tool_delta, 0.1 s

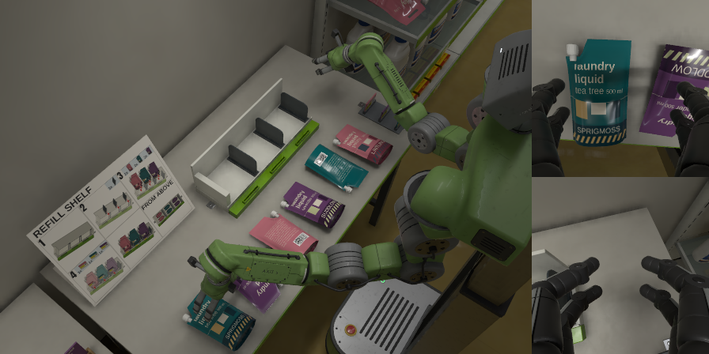R 196 1196 1292, -43 71 55, 78 0 62, 46, tips 19 -30 147, 18 31 147, -18 31 147, -18 -30 147. L -133 1289 499, -10 99 8, 55 -1 84, 124, tips 18 70 147, 18 -69 147, -18 -70 146, -18 70 147. Base. Camera 2195, 0 83 56, 100 0 0

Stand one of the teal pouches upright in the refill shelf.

R500500500500500500501t500500500i500500500m500500500r500500501 L489467502501495499501t500500500i500500500m500500500r500500500 B500500500
